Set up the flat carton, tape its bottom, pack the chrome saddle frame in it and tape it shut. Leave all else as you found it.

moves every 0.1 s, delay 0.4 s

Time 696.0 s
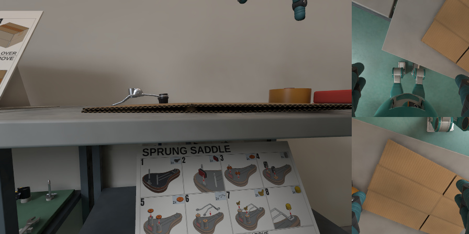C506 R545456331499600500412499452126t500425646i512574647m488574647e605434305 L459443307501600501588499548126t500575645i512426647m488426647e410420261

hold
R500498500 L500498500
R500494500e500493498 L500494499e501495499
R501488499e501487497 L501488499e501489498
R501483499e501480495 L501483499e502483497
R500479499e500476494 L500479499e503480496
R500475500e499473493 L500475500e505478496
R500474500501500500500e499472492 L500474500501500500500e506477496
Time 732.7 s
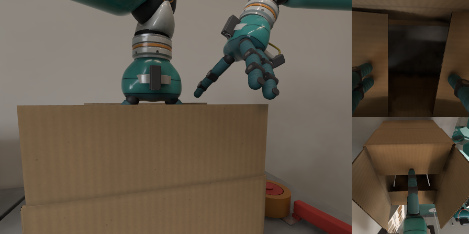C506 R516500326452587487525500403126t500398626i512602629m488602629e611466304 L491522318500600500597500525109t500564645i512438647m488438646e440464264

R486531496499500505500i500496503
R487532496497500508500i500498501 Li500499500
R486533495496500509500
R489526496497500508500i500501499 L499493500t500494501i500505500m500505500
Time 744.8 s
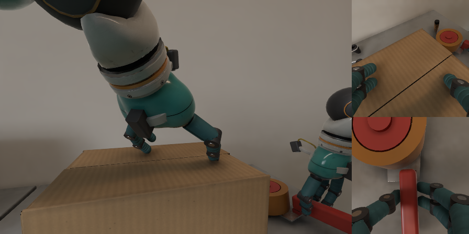C506 R576557345490597523591500541018t500481646i512516646m488517646e627462286 L501519320524566572593507463097t500558646i512443647m488443647e417469255

R492469521508500504500
R490471524508500504500
R489473526508500504500
R488476529508500504500
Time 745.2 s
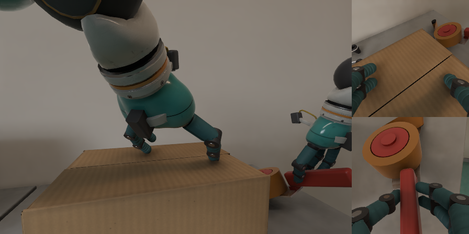C506 R574541350486593534591499541018t500481646i512515646m488518646e625449282 L501519321524566572592507463098t500558646i512443647m488443646e417469255

R488479529508500504500 Lm500502501
R493487520505501503500
R498495508
R500499501501500501500
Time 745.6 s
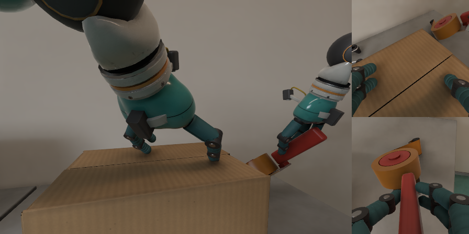C506 R570528360481587545591499541018t500481646i512515646m488518647e625448281 L501519321524566572593507463098t500558645i512443647m488443646e417469255

Lm500502501
Lt500503500
Lt500503501
hold
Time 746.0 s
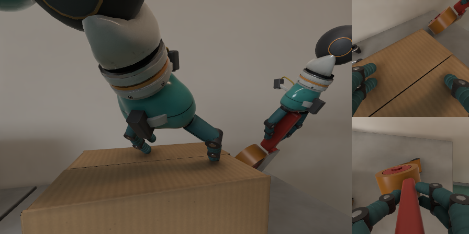C506 R566522368478583551592500540018t500481646i512515646m488518647e625452283 L501519320524566572593507463098t500558645i512443647m488443646e417469255

R500501501
R499501501
Lm500501501
R500501501
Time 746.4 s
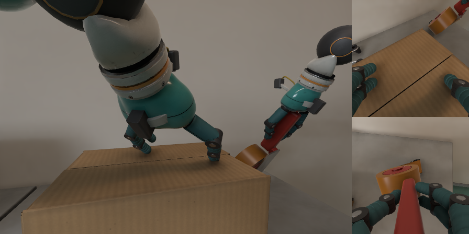C506 R566521368477583551591500541018t500481646i512515646m488518647e625451283 L502519320524566572593507463098t500558646i512443647m488443647e417469255

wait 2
R506509489497500499500 Lt500503499m500501500
R511518478493500497500
R512523474492500497500
R511526476492500497500 Lt500504499
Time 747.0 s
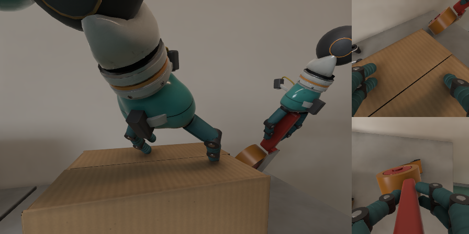C506 R566522368477583551591500541018t500481646i512515646m488518647e625451283 L501519320524566572593507463097t500558646i512443647m488443647e417469255

R511528478492501497500
R510529480492501497500 Lt500504500
R508530482492500497500
R507532484492500497500i500498499m500490496
